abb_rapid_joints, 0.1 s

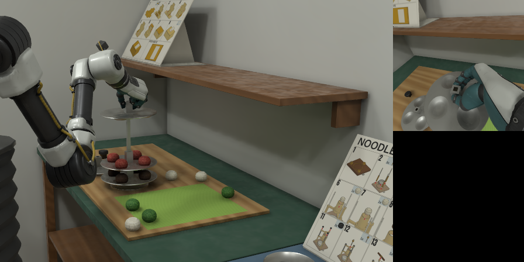R joints 20 15 121 0 -88 72, 536 -311 275, 55 34 -76, 56 -83 3, 15, tips 14 31 124, 23 60 126, 6 61 125, -10 43 56, -22 41 51. Torso joints 388. Base. Camera -989 -723 540, 97 13 -22, 13 -99 1
MoveAbsJ [20.0,15.5,120.9,-0.1,-88.1,71.6], vmax, fine, tool0;
g_MoveTo 14.8;
Set_thumb [14.0,30.6,123.9];
Set_index [22.6,60.0,125.8];
Set_middle [5.7,60.8,125.0];
Set_ring [-9.8,43.4,55.7];
Set_little [-21.9,41.4,50.6];
Set_torso [387.7];
Set_base [0.0,0.0,0.0];

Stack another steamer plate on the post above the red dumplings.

MoveAbsJ [20.0,14.4,120.1,-1.6,-88.4,72.4], vmax, fine, tool0;
g_MoveTo 0.2;
Set_thumb [17.5,61.4,111.0];
Set_index [20.3,40.7,118.1];
Set_middle [5.3,47.5,118.7];
Set_ring [-9.9,43.6,55.5];
Set_little [-21.2,40.6,51.4];
